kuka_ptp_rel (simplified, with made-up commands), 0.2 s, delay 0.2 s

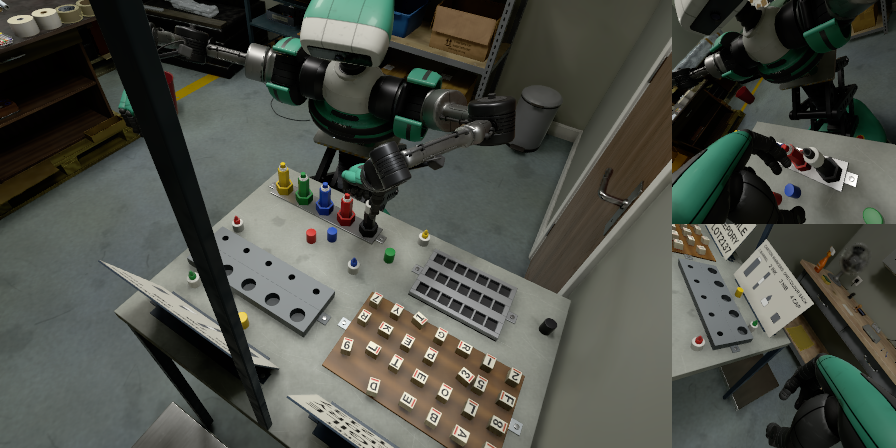R joints 136 71 -90 97 102 -79 4, 549 -308 1063, 0 0 -100, 90 43 0, 17, tips 15 24 124, 15 69 125, 6 43 74, -10 40 66, -22 39 60. L joints 143 43 -117 76 151 -107 -102, 493 216 1023, 0 1 -100, 74 68 1, 46, tips 16 -16 124, 23 -77 125, 6 -77 125, -10 -40 63, -21 -39 57. Torso joints 139. Base. Camera 1084 399 1639, -61 -26 -75, -43 90 3

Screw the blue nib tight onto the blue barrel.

R: PTP_REL {A1 -0.01, A2 0.11, A3 0.00, A4 0.06, A5 0.02, A6 0.01, A7 -0.05}
R: GRIP(17.0)
L: PTP_REL {A1 -0.19, A2 5.61, A3 -2.03, A4 7.09, A5 -5.85, A6 15.77, A7 17.43}
L: GRIP(45.3)
L: SET_ring({ring_x 0.0, ring_y 0.0, ring_z 1.1})
